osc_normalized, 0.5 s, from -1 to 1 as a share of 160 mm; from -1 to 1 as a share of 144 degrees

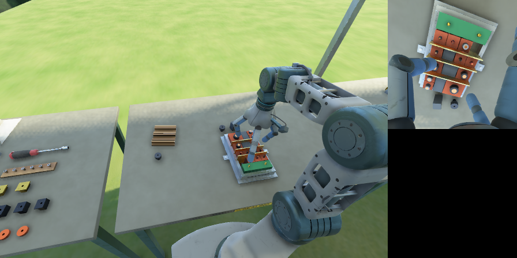R 436 -175 130, 5 0 -100, 47 88 3, 83, tips 0 -50 157, 124 0 138, 0 51 158, -124 0 138. Base. Camera 19 147 651, 69 -14 -71, -20 -98 0

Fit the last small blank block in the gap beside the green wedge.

[0.759, 0.028, -0.074, 0.008, 0.013, -0.233, 0.22, 0.000, 0.052, -0.001, -0.001, 0.000, -0.001, 0.000, -0.046, -0.002, 0.001, 0.000, 0.002, 0.000, 0.000, 0.000]
